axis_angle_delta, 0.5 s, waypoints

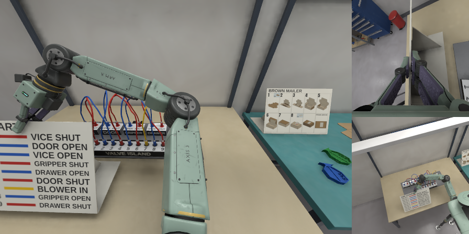R 517 477 280, -39 61 -69, 87 2 -49, 3. Base. Camera 244 3 516, 82 2 -57, 3 -100 0

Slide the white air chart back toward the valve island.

position: 0.3 -19.0 0.0; rotation: -0.17 0.95 0.28 0.5; gripper: 0.0
base: 0.0 0.0 0.0
